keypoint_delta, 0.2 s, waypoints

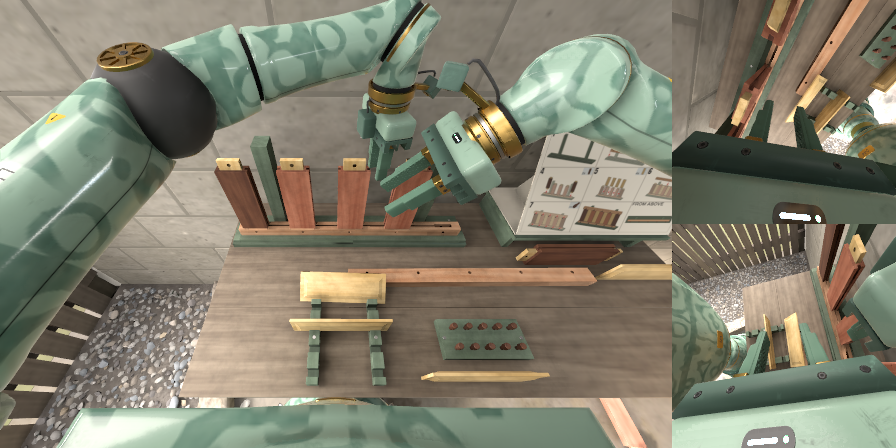R 85 241 247, -70 71 -1, 0 0 100, 43. L 82 287 371, 0 100 1, 26 1 -97, 30. Base. Head 0 51. Camera 600, 0 78 62, 100 0 0

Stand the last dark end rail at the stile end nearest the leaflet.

R501500500 L501500500 B508435477 E499499
